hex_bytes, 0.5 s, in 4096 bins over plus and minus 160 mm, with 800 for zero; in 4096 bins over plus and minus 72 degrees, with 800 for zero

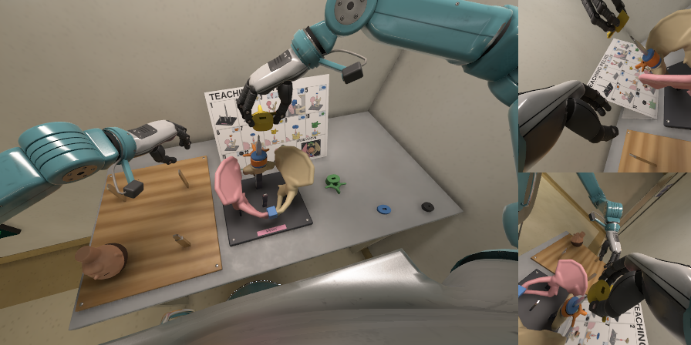R 9 271 334, -12 99 1, -98 -12 -14, 40, tips 15 18 124, 24 73 125, 6 74 125. L -207 358 315, 2 95 32, -50 29 -82, 32, tips 15 -23 125, 23 -70 126, 7 -70 125. Base. Head -15 55. Camera 578, 0 82 57, 100 0 0

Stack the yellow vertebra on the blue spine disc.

8018598757FD81076DBC2800800800800800800800800800800800800800800800ABF800800800800800800800800800800800800800800
